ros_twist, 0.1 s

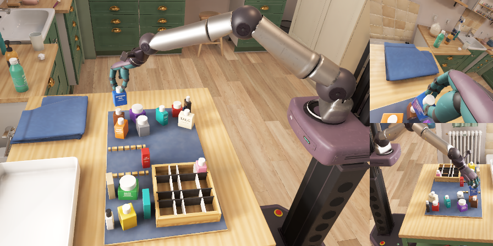R 749 -327 195, 14 15 -98, 74 -68 0, 16, tips 15 30 124, 24 61 125, 6 62 126, -10 43 56, -22 42 51. Base. Camera 707 745 872, -17 -76 -63, -98 17 6

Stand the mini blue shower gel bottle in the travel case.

twist: {linear: {x: -0.112, y: 0.202, z: 0.000}, angular: {x: -0.01, y: 0.02, z: 0.48}}
gripper: {position: 0.001}
thumb: {thumb_x: 0.000, thumb_y: 0.000, thumb_z: 0.000}
index: {index_x: 0.000, index_y: 0.000, index_z: 0.000}
middle: {middle_x: 0.000, middle_y: 0.000, middle_z: 0.000}
ring: {ring_x: 0.000, ring_y: 0.000, ring_z: 0.000}
little: {little_x: 0.000, little_y: 0.000, little_z: 0.000}
cmd_vel: {linear: {x: 0.000, y: 0.000}, angular: {z: 0.00}}
